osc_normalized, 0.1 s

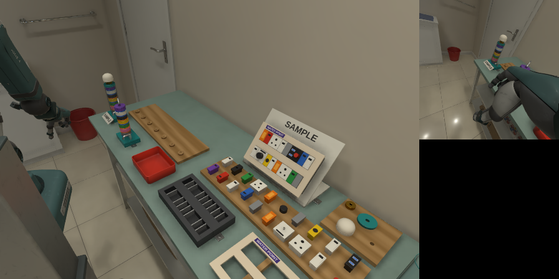R 490 -2 184, 20 33 -92, 85 -52 0, 46, tips 15 5 124, 15 88 125, 6 44 74. Base. Camera -468 -345 718, 78 -22 -58, -28 -96 -1

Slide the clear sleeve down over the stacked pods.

[0.000, 0.000, 0.000, 0.000, 0.000, 0.000, 0.04, 0.000, 0.000, 0.000, 0.000, 0.000, 0.000, 0.000, 0.000, 0.000, -0.157, 0.001, -0.017]
